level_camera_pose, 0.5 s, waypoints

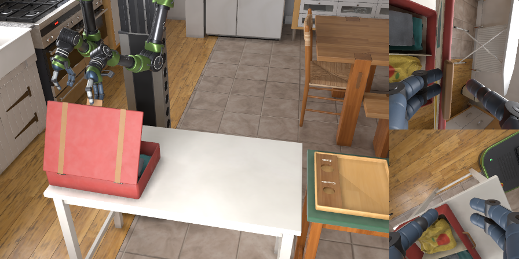R -650 949 1809, -1 100 -7, 60 7 80, 42, tips 0 -30 146, 12 29 147, -12 29 146. L -425 857 1480, 2 74 -67, -19 -65 -73, 32, tips 0 25 145, 12 -24 147, -12 -25 147. Base. Camera 1232, -1 56 83, 100 1 0
R337737702499600493560507580042t500500500i500500500m500500500 L394714620502574433481435427032t500500500i500500500m500500500 B500500500

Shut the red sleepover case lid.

R337737702499600493560507580043i500500501 L394717623502574432482434427032
